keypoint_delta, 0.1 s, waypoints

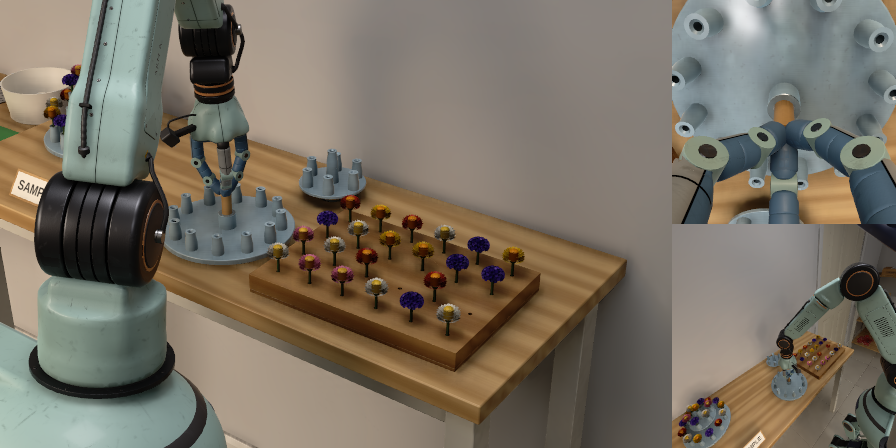R -178 779 1540, 4 100 2, -24 -1 97, 0, tips 0 -6 147, 7 5 147, -6 4 146. Base. Camera 1713, 0 48 88, 100 1 0

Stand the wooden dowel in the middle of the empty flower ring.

R500516501500500498500500498t500508496i490494494m508496497 B499500500
